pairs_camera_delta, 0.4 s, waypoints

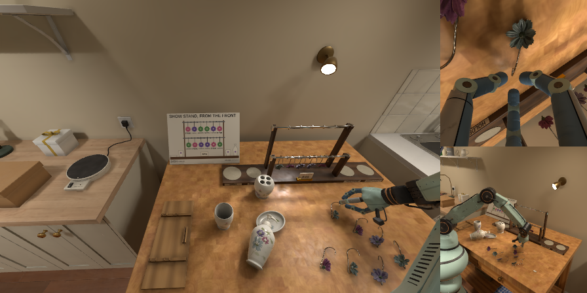R 553 245 712, -35 41 84, -52 -83 19, 20, tips 0 -18 147, 16 9 146, -16 9 147. Base. Camera 684, 0 -79 -61

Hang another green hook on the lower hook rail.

position x=-6 y=+10 z=+33 rotation rx=+0.0 ry=+0.1 rz=+0.0 grip=-11 thumb thumb_x=+0 thumb_y=+5 thumb_z=+0 index index_x=-4 index_y=-2 index_z=+0 middle middle_x=+5 middle_y=-3 middle_z=+0 | base forward=+0 left=+0 turn_left=+0.0
